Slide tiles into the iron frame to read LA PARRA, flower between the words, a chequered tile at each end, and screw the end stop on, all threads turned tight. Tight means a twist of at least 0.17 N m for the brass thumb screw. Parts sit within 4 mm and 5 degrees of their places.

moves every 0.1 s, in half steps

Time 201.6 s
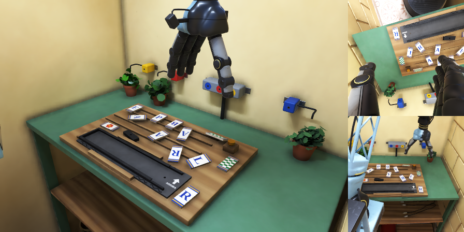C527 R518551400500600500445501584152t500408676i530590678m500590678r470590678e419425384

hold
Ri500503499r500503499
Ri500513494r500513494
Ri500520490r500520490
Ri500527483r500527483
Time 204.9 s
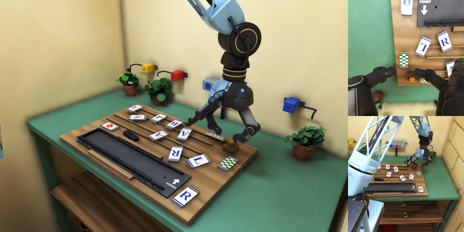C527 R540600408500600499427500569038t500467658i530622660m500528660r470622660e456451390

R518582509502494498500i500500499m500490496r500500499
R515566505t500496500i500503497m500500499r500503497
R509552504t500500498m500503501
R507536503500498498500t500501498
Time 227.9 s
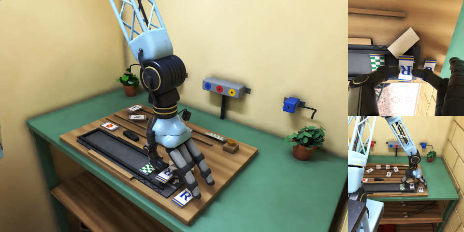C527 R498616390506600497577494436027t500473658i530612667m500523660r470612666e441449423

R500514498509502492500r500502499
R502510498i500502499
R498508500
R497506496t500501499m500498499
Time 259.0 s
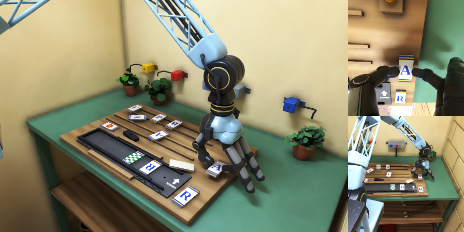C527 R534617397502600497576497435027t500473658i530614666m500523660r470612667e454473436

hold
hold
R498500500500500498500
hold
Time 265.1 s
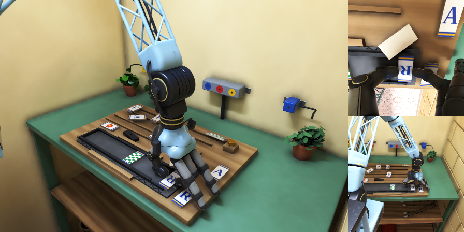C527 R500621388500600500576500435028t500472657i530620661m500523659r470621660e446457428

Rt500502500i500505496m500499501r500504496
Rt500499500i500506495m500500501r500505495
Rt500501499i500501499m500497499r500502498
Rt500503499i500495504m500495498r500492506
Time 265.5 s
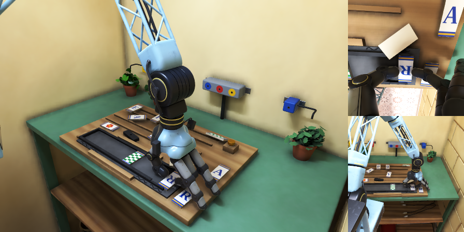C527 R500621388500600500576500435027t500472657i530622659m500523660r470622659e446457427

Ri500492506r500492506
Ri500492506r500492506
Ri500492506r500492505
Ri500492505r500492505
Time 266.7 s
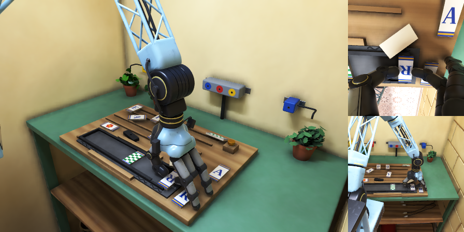C527 R499619388500600500576500435027t500473658i530603672m500523660r470604672e446456427

R502480502i500505497m500497499r500505497
R502480508i500505497r500505497
R505474526i500504498
R507470548498500498500i500503498r500503498
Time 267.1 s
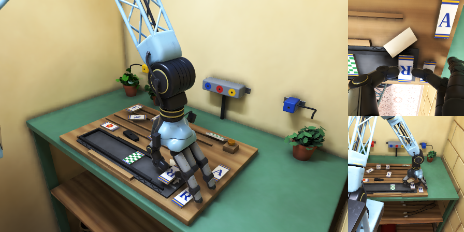C527 R500615390500600501576500435027t500473658i530609668m500523660r470609669e442454428

R512474575i500502499e453500554
R515484597498500498500i500502499r500502499e455512564
R518496615498500498500e456522570
R519502619r500501499e460526567
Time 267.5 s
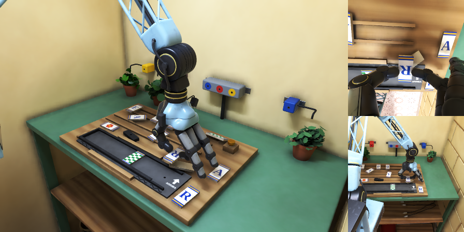C527 R503611408501600499576498435027t500473658i530612667m500523660r470612667e433455440

R517514607497498496500e471532561
R515522589e483532550
R510524561
R508518539
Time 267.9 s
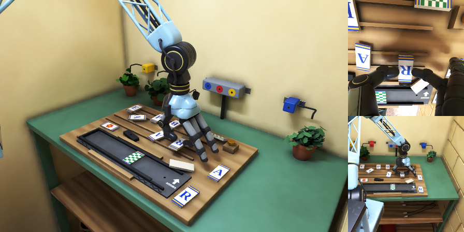C527 R507615427503600497576496436027t500473658i530612667m500523660r470612666e429462451

R503510518
hold
hold
hold
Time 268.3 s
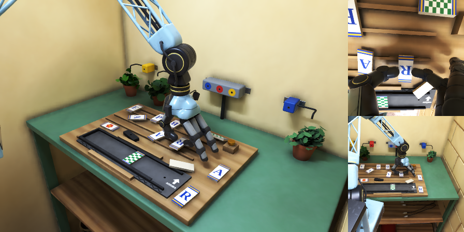C527 R507616429503600497576496436027t500473658i530612667m500523660r470612666e429463452

hold
hold
R500508500
R500514500
R500516500
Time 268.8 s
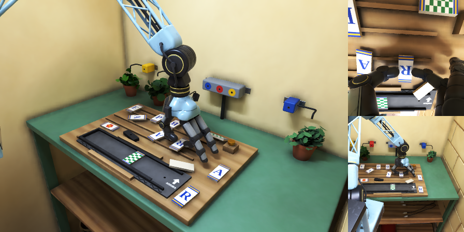C527 R507618429503600498576496436027t500473658i530612667m500523660r470612666e430464452

R500512500t500501500m500498500
R500508502m500499500
R500506502t500499500m500501500
R500500500
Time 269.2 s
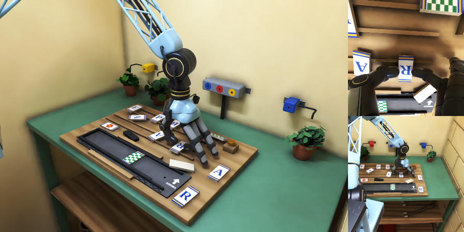C527 R507620429503600498576496436027t500472658i530612667m500523660r470612666e431465452

R500496498t500498500m500502500
R500490500t500496500i500505496m500505500r500506496
R500488500t500497500i500509493m500505500r500509494
R500490500i500510492r500509493
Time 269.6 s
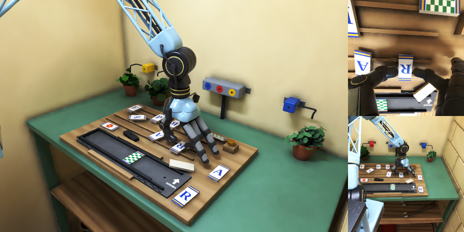C527 R507618429503600498576496436034t500470658i530617664m500527660r470618663e431464452

Ri500507494r500506495
hold
Ri500502498r500502498
R500498500t500501501i500502499m500499500r500501499
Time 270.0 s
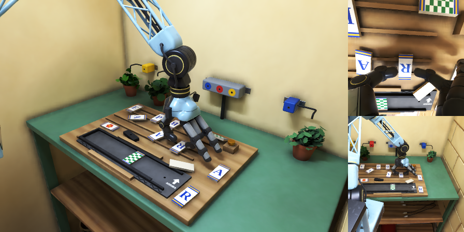C527 R507618429503600498576496436037t500469658i530624658m500529660r470624658e430464452

R500492498500504500500t500501500
R500486492498508500500t500501500
R501484475494524503500
R504488456491542506500e496532529
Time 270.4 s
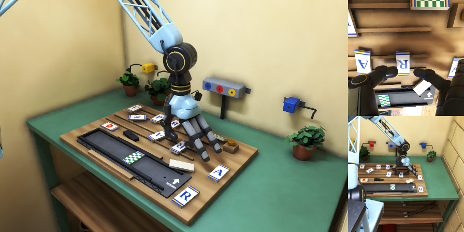C527 R507615426501600495568495427035t500469658i530625657m500528660r470624657e429464453

R507494433486568513500
R511498418485586517500
R513500412487588519500
R511502418489578518500e563562498
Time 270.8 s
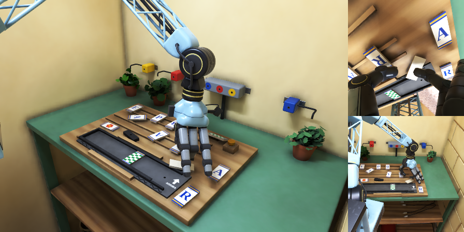C527 R509614409485598490518493402035t500469658i530625657m500528660r470624657e435476458

R507500440495556515500e551546492
R505500464498534511500e537530491
R503500483499516504500e519512492
hold
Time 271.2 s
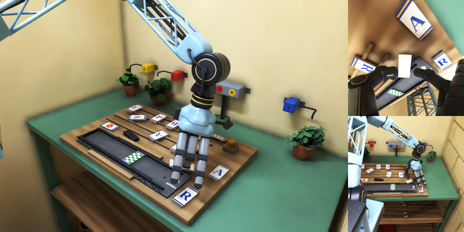C527 R509615403477597492496491400035t500469658i530625657m500528660r470624657e443482456

hold
hold
R500508500500500500500
R502516500
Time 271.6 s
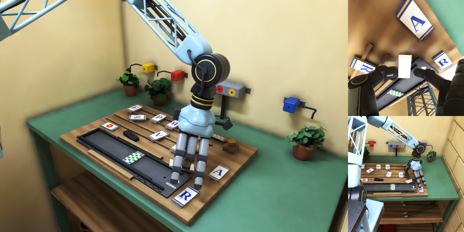C527 R509616403477597492496491400035t500469658i530625657m500528660r470624657e443483456

R500522500
R500522500t500501500m500498500
R498518500i500499501m500498499
R498512500t500503499i500496504m500495498r500494505
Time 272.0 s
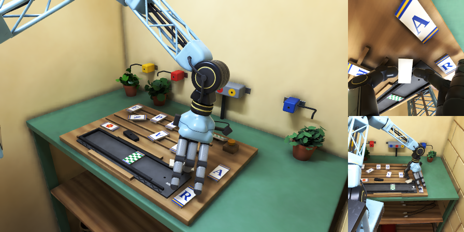C527 R509620403477597492496491400033t500470658i530624657m500526660r470624657e445485456

Rt500500499i500500499m500499500r500500499
Rt500501499i500499500m500498499r500499500
Rt500501501i500503497m500500501r500504497
Rt500504501m500496501
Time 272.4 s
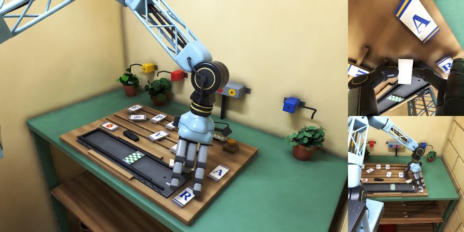C527 R509620403477597492496491400029t500471658i530620661m500524659r470625657e445485456

Rt500505501
Rt500505500m500495500
Rt500501499m500498499r500499501
Rt500502498i500500499m500495497r500496503
Ri500496503m500494497r500492507
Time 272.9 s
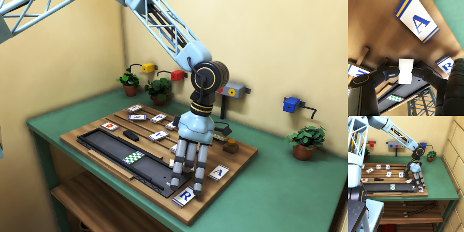C527 R509620403477597492496491400027t500473659i530620661m500523661r470623658e445485456

Rt500504498i500495504r500493506
Ri500497503r500492506
Ri500499501r500493505
Ri500499501r500494504
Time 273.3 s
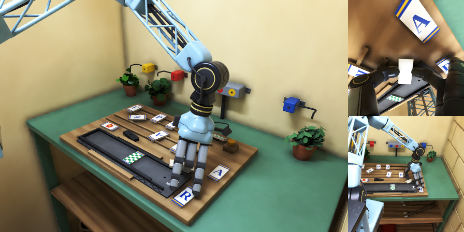C527 R509620403477597492496491400027t500473658i530613667m500523660r470613666e445485456

Rr500493505
R500498500r500493504
R500494500t500504498m500495498r500496502
R500488500i500501499
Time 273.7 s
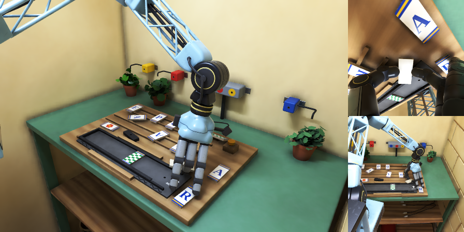C527 R509620403477597492496491400027t500473658i530612668m500523660r470606671e445485456

R500482502r500499500
R502480512500494498500t500503499r500499500
R506478529501486496500i500499501r500501500
R509480559501472494500i500498501e458484524
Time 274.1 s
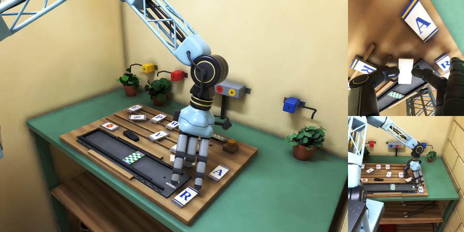C527 R510616405479597492501491400027t500473658i530613667m500523660r470606671e442482457

R514482585500458490500i500499500e447484531
R518490613502446487500e439484534
R522494626505438485500i500498501r500500499e443482529
R524500632507436484500i500496502r500501499e449484522
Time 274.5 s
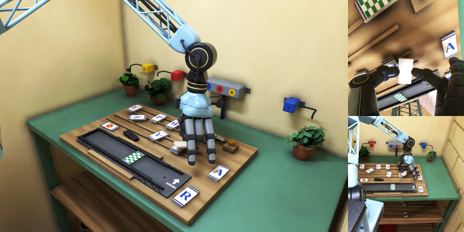C527 R514613426491599488535492407027t500473658i530611667m500523660r470606671e431479463

R523500630508436486500e460482514
R521502618510442488500e474486505
R519504600510450490500
R513510569507464493500
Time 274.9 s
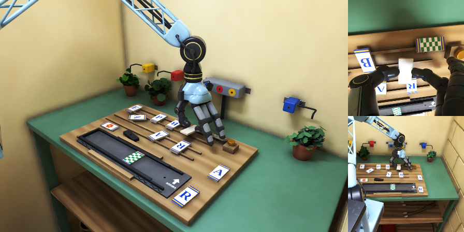C527 R519614450503600492569492428027t500473659i530607669m500523660r470608669e425476466

R508514543505478495500
R504512520504490497500i500501500
hold
hold
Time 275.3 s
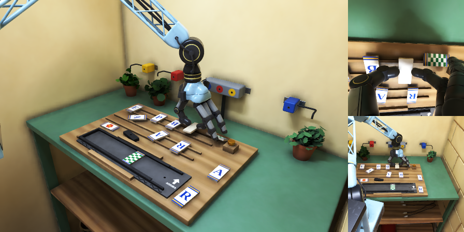C527 R521616456506600494576491436027t500473659i530608669m500523660r470608669e425477466

hold
hold
R500506500
R500514500
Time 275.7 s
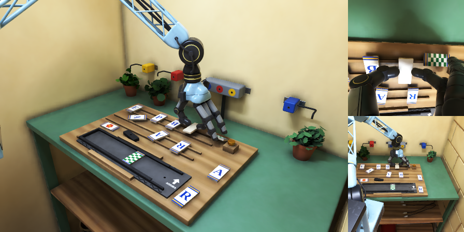C527 R520617456506600495576492435027t500473659i530608669m500523660r470608669e425477465

R500518500
R500514500t500502499m500497499
R500506500t500501500m500499500
R500502500t500499500m500501500
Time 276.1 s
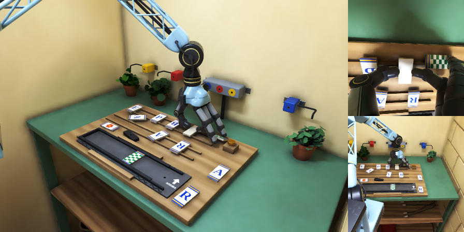C527 R520619456506600495576492435027t500473659i530608669m500523661r470608669e426478466

hold
R500496500t500498500m500502500
R500490500t500496500i500507495m500505500r500507495
R500484500t500499500i500512492m500502500r500512492
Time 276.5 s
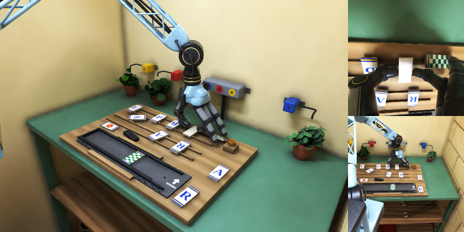C527 R520618456507600495576492435032t500470658i530612667m500526661r470611667e426478466

R500476498t500497499i500513491m500504499r500513491
R500466498t500500499i500508493m500501499r500509493
R500462500t500496500i500505496m500504500r500504496
R500462500t500494500m500507500r500503497
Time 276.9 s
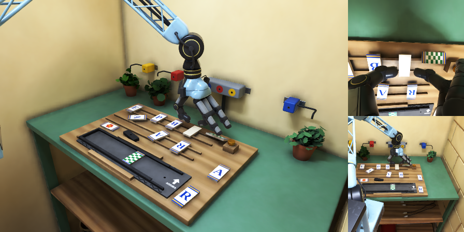C527 R520611456507600495576492435037t500468658i530623658m500529660r470621660e424474464

R500468500t500490506i500502498m500509505r500503497e487486498
R500476500t500489511m500510509e490492500
Rt500488515i500501499m500507511r500505496e496496501
R500496500t500489513m500506511
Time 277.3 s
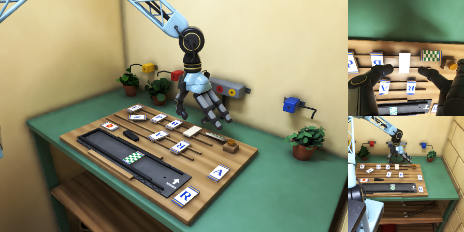C527 R520607456506600495576492435063t500454671i530625657m500541671r470624658e422472464

Rt500490507m500508508r500502498
Rt500494503m500508505
hold
Rm500503501
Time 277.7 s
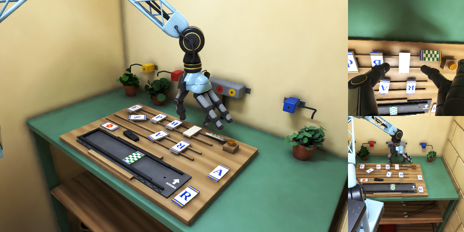C527 R520607456506600495576492435080t500446677i530625657m500550678r470624657e422472464

Rt500501499
hold
hold
Rt500496501m500504501
Rt500484504m500516503
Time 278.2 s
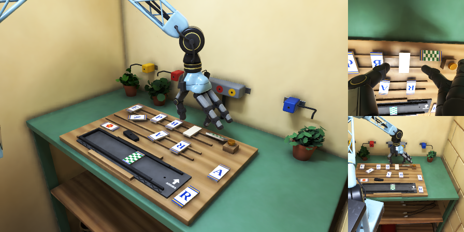C527 R520607456506600495576492435085t500445676i530625657m500553679r470624657e422472464

Rt500471503m500529502
Rt500467499m500531499
Rt500475497m500523498
Rt500488497m500512497
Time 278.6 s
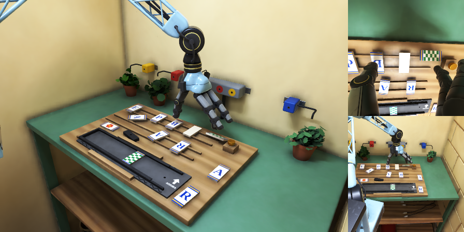C527 R520607456506600495576492435152t500410677i530625657m500588679r470624657e422472464

Rt500494498m500504499
hold
Rt500499499m500499500
R500500500504494499500t500504500m500495500
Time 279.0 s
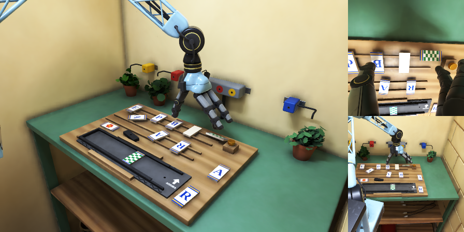C527 R520607456506600495576492436152t500408676i530625657m500589678r470624657e422472464

R500502498506486497500t500508500m500492500
R499502496513472493500t500510500m500491500
R499504496518458490500t500510499m500490499
R498504492523452492500t500509499m500490499e545442416
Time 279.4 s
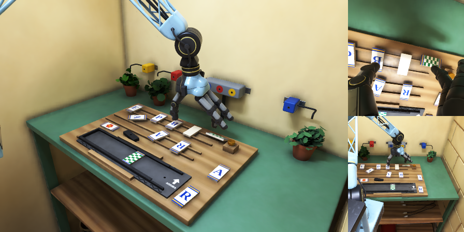C527 R520608456511599506588493454132t500420676i530625657m500576678r470624657e426464456

R498506492523452493500t500507500m500490500e554450408
R499506494524454495500t500507500m500490500e561460405
R501504494526454497500t500507500m500490500
R503506493526456499500t500507500m500489500
